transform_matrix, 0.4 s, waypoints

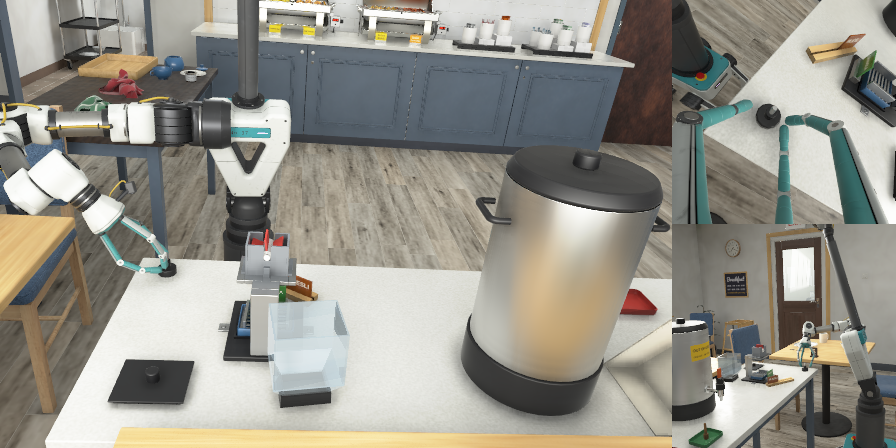R 466 -204 38, 0 64 -76, 100 0 0, 39, tips 0 -61 199, 7 4 199, -7 4 200. Base. Camera 1565 -13 700, -88 17 -45, 15 99 8
matrix: 0.001 1.000 -0.002 0.466 0.765 0.000 0.644 -0.204 0.644 -0.002 -0.765 0.038; gripper: 0.039; thumb: 0.000 -0.061 0.199; index: 0.007 0.004 0.199; middle: -0.007 0.004 0.200
base: 0.000 0.000 0.000

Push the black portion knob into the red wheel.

matrix: 0.001 1.000 0.000 0.466 0.765 0.000 0.644 -0.199 0.644 0.000 -0.765 0.016; thumb: 0.000 -0.061 0.200; index: 0.008 0.004 0.199
